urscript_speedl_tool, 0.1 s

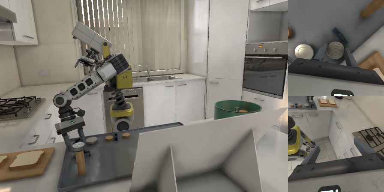R -512 121 1579, -23 56 -80, -92 -40 -1, 110. L -307 391 753, 26 94 -22, -62 -1 -78, 54. Base. Camera 430, -1 23 97, 100 4 0

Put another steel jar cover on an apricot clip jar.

speedl(in_tool([0.000, 0.000, 0.000, 0.00, 0.00, 0.00]), a=5) # right
rq_move(0) # right
speedl(in_tool([0.072, 0.063, -0.134, -0.15, 0.07, 0.47]), a=5) # left
rq_move(152) # left
set_base([0.000, 0.000, 0.00])
